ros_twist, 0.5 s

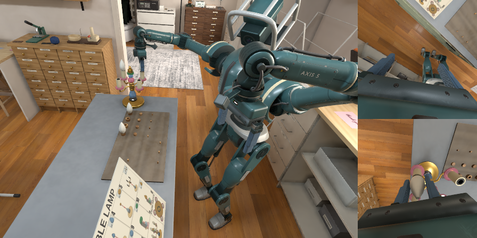R 401 -513 228, 1 1 -100, 10 100 1, 37. L 370 348 402, 0 0 -100, 0 -100 0, 110. Base. Camera 688 653 763, -34 -71 -62, -92 40 5

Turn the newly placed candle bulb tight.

right_twist: {linear: {x: 0.000, y: 0.000, z: 0.000}, angular: {x: 0.00, y: 0.00, z: -0.23}}
right_gripper: {position: 0.030}
left_twist: {linear: {x: 0.000, y: 0.000, z: 0.000}, angular: {x: 0.00, y: 0.00, z: 0.00}}
left_gripper: {position: 0.110}
cmd_vel: {linear: {x: 0.000, y: 0.000}, angular: {z: 0.000}}
